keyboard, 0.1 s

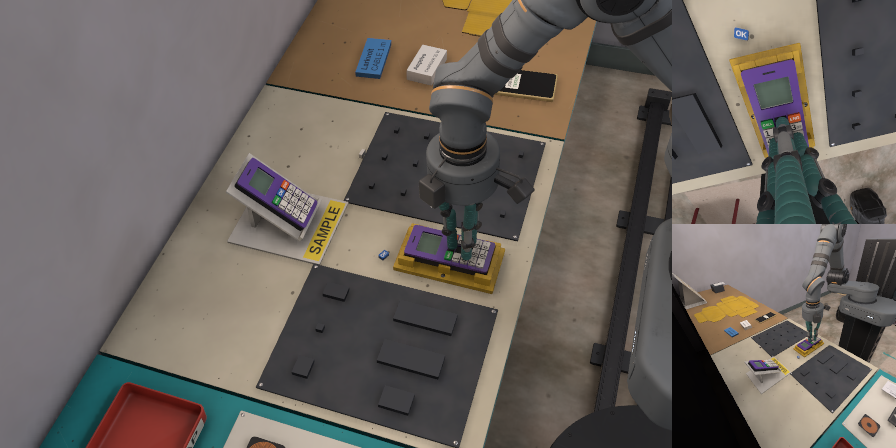R 127 998 800, 5 100 -2, -17 3 98, 19. Camera 1830, -5 76 65, 100 7 0

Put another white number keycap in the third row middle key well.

> z15
